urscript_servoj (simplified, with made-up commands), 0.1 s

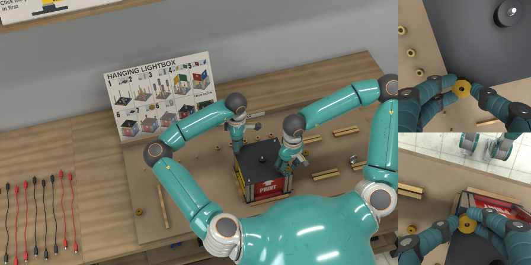R joints 157 59 -98 130 -56 72 165, 326 -61 160, 0 -1 -100, -31 95 -1, 12, tips 0 -15 144, 12 10 145, -12 18 146. L joints 122 57 -66 106 -75 100 -120, 464 86 159, 0 0 -100, -95 31 0, 14, tips 0 14 145, 12 -17 147, -12 -15 145. Torso joints 361. Base. Camera -558 350 1549, 63 -8 -77, -22 -97 -8
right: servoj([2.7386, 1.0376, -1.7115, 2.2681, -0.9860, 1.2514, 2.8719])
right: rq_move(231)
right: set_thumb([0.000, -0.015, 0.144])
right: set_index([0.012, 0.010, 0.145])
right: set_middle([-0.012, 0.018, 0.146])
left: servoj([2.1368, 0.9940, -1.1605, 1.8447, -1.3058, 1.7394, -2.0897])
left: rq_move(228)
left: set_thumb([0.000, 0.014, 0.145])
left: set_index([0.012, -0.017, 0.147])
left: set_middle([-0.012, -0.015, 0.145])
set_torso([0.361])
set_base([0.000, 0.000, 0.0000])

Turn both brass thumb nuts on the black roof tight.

right: servoj([2.7289, 1.0320, -1.7159, 2.2610, -0.9975, 1.2462, 2.8635])
right: rq_move(255)
right: set_thumb([0.000, 0.007, 0.134])
right: set_index([0.012, 0.002, 0.142])
right: set_middle([-0.012, -0.006, 0.136])
left: servoj([2.1225, 0.9841, -1.1552, 1.8382, -1.3167, 1.7408, -2.2391])
left: rq_move(255)
left: set_thumb([0.000, -0.010, 0.132])
left: set_index([0.012, 0.003, 0.138])
left: set_middle([-0.012, -0.002, 0.140])
set_torso([0.364])
set_base([0.000, 0.000, -0.0002])
